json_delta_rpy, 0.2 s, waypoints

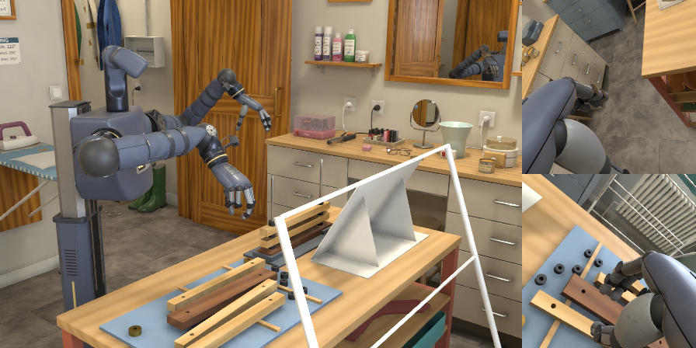R 499 -310 192, 0 0 -100, 86 -51 0, 34, tips 15 22 124, 24 71 126, 6 71 125, -10 40 66, -22 39 60. L 418 446 278, 0 0 -100, -100 0 0, 96, tips 15 12 123, 21 -106 124, 4 -106 125, -13 -107 122, -28 -104 102. Base. Camera 760 -1720 687, -14 96 -26, 99 14 0

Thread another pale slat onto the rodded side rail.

{"right": {"position": {"x": -18.6, "y": -44.7, "z": -38.3}, "rotation": {"roll": -3.9, "pitch": 2.6, "yaw": -0.6}, "thumb": {"thumb_x": 0.1, "thumb_y": -0.5, "thumb_z": 0.0}, "index": {"index_x": 0.0, "index_y": 0.7, "index_z": -0.5}, "middle": {"middle_x": 0.0, "middle_y": -0.7, "middle_z": 0.1}, "ring": {"ring_x": 0.1, "ring_y": 0.2, "ring_z": -0.3}, "little": {"little_x": 0.8, "little_y": 0.5, "little_z": -0.3}}, "left": {"position": {"x": -0.1, "y": 0.1, "z": 0.1}}}
